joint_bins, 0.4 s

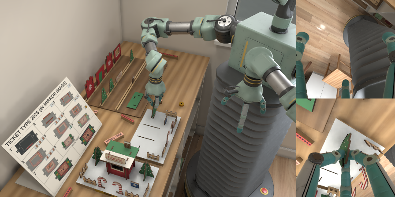R joints 62 66 -76 126 -139 105 86, 368 -319 104, 0 0 -100, -50 87 0, 0, tips 0 -9 145, 4 4 145, -6 4 145. L joints 99 27 -74 134 -112 122 -22, 310 89 317, 0 0 -100, 0 -100 0, 142, tips 0 82 147, 71 -41 147, -71 -41 147. Torso joints 396. Base. Camera 1051 421 1053, -48 -56 -67, -76 65 0

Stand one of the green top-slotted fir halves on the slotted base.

124 127 127 125 128 123 124 78 128 128 128 128 128 128 128 128 128 128 128 128 128 128 128 128 255 128 128 128 128 128 128 128 128 128 128 128 128 128
